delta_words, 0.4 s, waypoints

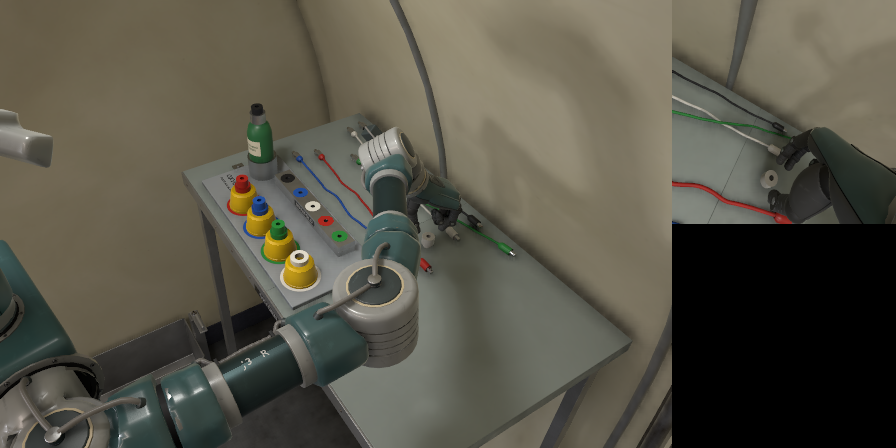R 172 736 809, 0 100 1, 93 0 37, 33, tips 15 23 124, 23 71 126, 6 71 125, -10 40 66, -21 39 60. Base. Camera 794, 0 67 74, 100 0 0

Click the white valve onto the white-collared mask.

R right 3 down 32 away 4 close 1t500501500i500500500m500500500r500500500l500500500 B500500500
